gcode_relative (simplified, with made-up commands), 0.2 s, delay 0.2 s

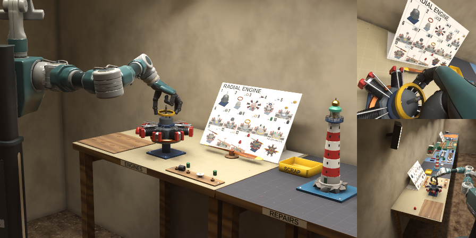R 259 -548 984, 0 0 -100, 49 -87 0, 68, tips 15 5 125, 24 89 126, 7 88 125, -10 43 56, -22 42 50. Base. Camera -1795 -1160 1433, 94 26 -22, 26 -96 0

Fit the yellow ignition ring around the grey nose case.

G91 G1 X0.2 Y0.9 Z-4.9 A-1.7 B1.8 C0.0 S53.6
